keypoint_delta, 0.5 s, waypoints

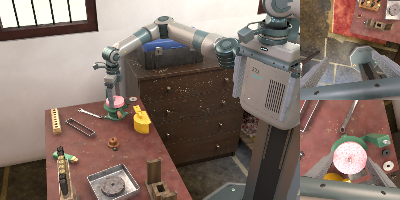R -192 874 1418, 0 100 0, 24 0 97, 91. L 269 426 672, 0 100 0, -61 0 79, 128. Base. Camera 972, -1 52 85, 100 1 0

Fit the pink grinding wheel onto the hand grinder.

R500497500497500485504500514 L500500500500500500500500500 B500500500
